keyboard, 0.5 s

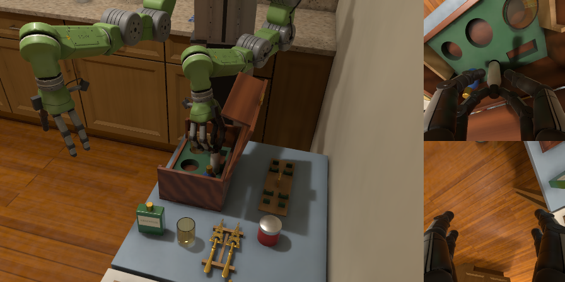R -366 569 749, 0 100 0, 72 0 -70, 126, tips 18 -74 147, 18 74 147, -18 74 147, -18 -74 147. L 21 659 841, 19 97 -18, 70 0 71, 29, tips 18 23 147, 18 -22 147, -18 -14 148, -18 14 148. Base. Camera 1570, 2 61 79, 100 -3 0

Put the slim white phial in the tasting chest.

L> f12 w1
